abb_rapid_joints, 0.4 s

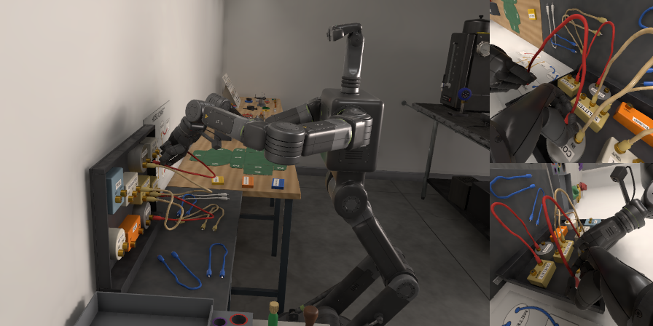R joints 65 2 -50 83 41 -66 -45, 585 115 1100, 72 0 -69, 0 100 0, 0, tips 17 37 106, 19 55 108, 7 45 62, -10 43 56, -22 42 51. L joints 92 50 -84 91 78 -60 -73, 608 260 1088, 72 34 -61, 1 87 50, 0, tips 18 -37 106, 19 -56 109, 7 -45 62, -10 -43 56, -22 -42 51. Torso joints 348. Base. Camera 317 1560 1513, 2 -96 -29, -100 -3 4
T_ROB_R: MoveAbsJ [65.2,1.8,-49.8,83.3,40.5,-66.5,-45.3], vmax, fine, tool0;
T_ROB_R: g_MoveTo 0.0;
T_ROB_R: Set_thumb [16.8,37.2,105.6];
T_ROB_R: Set_index [18.7,54.8,108.0];
T_ROB_R: Set_middle [6.5,45.1,62.4];
T_ROB_R: Set_ring [-10.5,42.9,56.0];
T_ROB_R: Set_little [-21.9,41.6,51.0];
T_ROB_L: MoveAbsJ [91.5,49.7,-84.2,91.1,77.9,-60.2,-72.5], vmax, fine, tool0;
T_ROB_L: g_MoveTo 0.0;
T_ROB_L: Set_thumb [18.2,-37.0,106.1];
T_ROB_L: Set_index [18.7,-55.9,108.6];
T_ROB_L: Set_middle [6.6,-45.1,62.4];
T_ROB_L: Set_ring [-10.0,-43.0,55.9];
T_ROB_L: Set_little [-21.6,-41.6,50.8];
Set_torso [347.7];
Set_base [0.0,0.0,0.0];

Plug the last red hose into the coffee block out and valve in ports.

T_ROB_R: MoveAbsJ [65.2,1.8,-49.8,83.1,40.7,-66.3,-45.5], vmax, fine, tool0;
T_ROB_R: Set_thumb [18.0,44.0,102.4];
T_ROB_R: Set_index [20.1,47.6,103.7];
T_ROB_R: Set_middle [6.5,45.2,62.4];
T_ROB_R: Set_ring [-10.2,42.8,55.7];
T_ROB_R: Set_little [-21.4,41.3,51.5];
T_ROB_L: MoveAbsJ [91.8,48.8,-84.0,90.1,78.1,-60.5,-72.8], vmax, fine, tool0;
T_ROB_L: g_MoveTo 0.5;
T_ROB_L: Set_thumb [18.7,-50.5,98.6];
T_ROB_L: Set_index [21.0,-42.8,99.9];
T_ROB_L: Set_middle [6.6,-44.9,62.6];
T_ROB_L: Set_ring [-10.1,-42.6,55.9];
T_ROB_L: Set_little [-21.0,-40.8,51.5];
